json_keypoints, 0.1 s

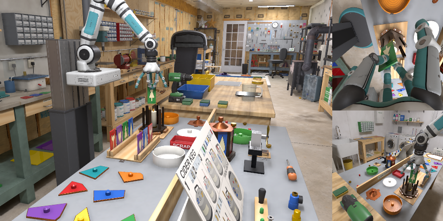R 454 52 268, 2 -2 -100, 51 -86 3, 2, tips 0 -7 145, 92 -29 144, 6 8 147, -6 8 147, -90 -29 145. Base. Camera 1043 -1468 554, -30 92 -26, 95 31 1
{"arm": {"points": [452.5, 54.8, 387.7, 448.8, 61.4, 267.5, 459.9, 42.7, 268.0], "thumb": [0.0, -7.3, 145.4], "index": [91.6, -29.4, 144.4], "middle": [6.0, 7.6, 147.3], "ring": [-6.1, 7.6, 147.4], "little": [-89.8, -29.3, 145.0]}, "base": [0.0, 0.0, 0.000]}

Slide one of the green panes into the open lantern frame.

{"arm": {"points": [452.3, 55.0, 377.3, 450.1, 60.3, 257.0, 460.3, 43.1, 257.7], "thumb": [0.0, 3.4, 138.7], "index": [91.3, -29.2, 144.6], "middle": [-2.2, -3.0, 138.9], "ring": [2.4, -3.6, 138.9], "little": [-90.2, -29.8, 144.8]}, "base": [0.1, 0.0, 0.000]}
